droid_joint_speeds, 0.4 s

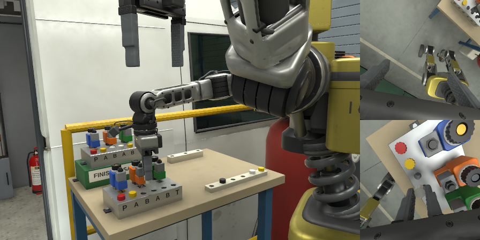R joints 83 5 -93 78 -96 85 23, 442 42 102, -1 -1 -100, 78 -62 0, 20. L joints 16 129 28 126 -33 97 -136, 225 257 412, 0 0 -100, 0 -100 0, 110. Torso joints 444. Base. Camera -66 637 391, 54 -82 -17, -84 -55 -2

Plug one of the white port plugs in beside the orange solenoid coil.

[0.00, -0.12, 0.01, -0.17, 0.01, 0.00, -0.06, 1.00, 0.00, 0.00, 0.00, 0.00, 0.00, 0.00, 0.00, 0.00, 0.000, 0.000, 0.000, 0.000]
